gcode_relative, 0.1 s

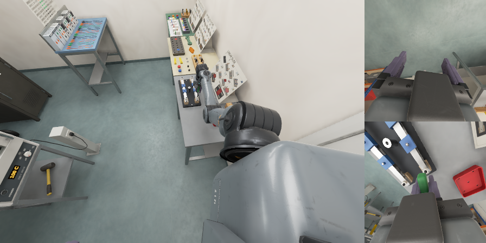R 202 -802 1005, 0 -4 -100, -100 1 0, 20. L 579 275 1051, 0 0 -100, 0 -100 0, 94. Base. Head -77 60. Camera 175 -65 1754, 11 -49 -87, -98 -22 0

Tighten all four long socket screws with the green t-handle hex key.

T1 G91 G1 X0.3 Y0.1 Z-1.3 A0.0 B0.0 C0.0 S10.8
